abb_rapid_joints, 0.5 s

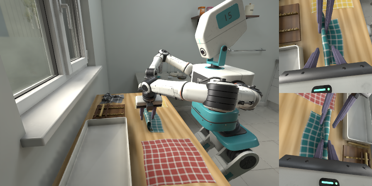R joints 120 41 -120 115 -71 38 -31, 462 -41 55, 22 53 -82, 96 1 27, 16. L joints 111 38 -107 100 -59 60 -35, 460 51 59, -1 -45 -89, -100 -2 2, 52. Torso joints 212. Base. Camera 561 803 485, -7 -94 -34, -100 8 -1
T_ROB_R: MoveAbsJ [119.7,41.3,-119.9,114.9,-71.2,37.7,-31.3], vmax, fine, tool0;
T_ROB_R: g_MoveTo 16.2;
T_ROB_L: MoveAbsJ [110.8,37.5,-107.5,100.3,-58.7,60.3,-34.7], vmax, fine, tool0;
T_ROB_L: g_MoveTo 51.9;
Set_torso [211.8];
Set_base [0.0,0.0,0.0];

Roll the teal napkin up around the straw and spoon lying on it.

T_ROB_R: MoveAbsJ [119.9,45.0,-123.2,130.1,-121.5,32.9,3.5], vmax, fine, tool0;
T_ROB_R: g_MoveTo 12.5;
T_ROB_L: MoveAbsJ [102.8,30.8,-103.9,79.7,-42.7,76.9,-42.3], vmax, fine, tool0;
